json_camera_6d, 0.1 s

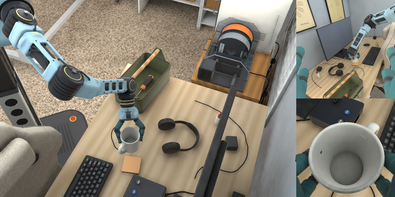R -73 164 1320, 8 99 15, -99 9 -7, 67, tips 19 -41 130, 19 43 131, -19 42 131, -19 -40 131. L -178 -639 1387, 19 82 -54, -97 25 4, 112, tips 19 66 131, 19 -66 131, -19 -66 131, -19 66 131. Camera 1298, 0 -60 -80
{"right": {"position": [-0.073, 0.164, 1.320], "rotation": [0.082, 0.139, -0.987, -0.994, 0.090, -0.070], "gripper": 0.067, "thumb": [0.019, -0.041, 0.130], "index": [0.019, 0.043, 0.131], "middle": [-0.019, 0.042, 0.131], "ring": [-0.019, -0.040, 0.131]}, "left": {"position": [-0.178, -0.639, 1.387], "rotation": [-0.168, -0.514, -0.841, -0.968, 0.249, 0.041], "gripper": 0.112, "thumb": [0.019, 0.066, 0.131], "index": [0.019, -0.066, 0.131], "middle": [-0.019, -0.066, 0.131], "ring": [-0.019, 0.066, 0.131]}}

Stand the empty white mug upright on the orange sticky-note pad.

{"right": {"position": [-0.072, 0.200, 1.331], "rotation": [0.070, 0.094, -0.993, -0.994, 0.085, -0.062], "gripper": 0.053, "thumb": [0.019, -0.012, 0.125], "index": [0.019, -0.005, 0.117], "middle": [-0.019, -0.004, 0.116], "ring": [-0.019, 0.006, 0.116]}, "left": {"position": [-0.179, -0.639, 1.387], "rotation": [-0.169, -0.513, -0.841, -0.968, 0.249, 0.042], "gripper": 0.112, "thumb": [0.019, 0.066, 0.131], "index": [0.019, -0.066, 0.131], "middle": [-0.019, -0.066, 0.131], "ring": [-0.019, 0.066, 0.131]}}
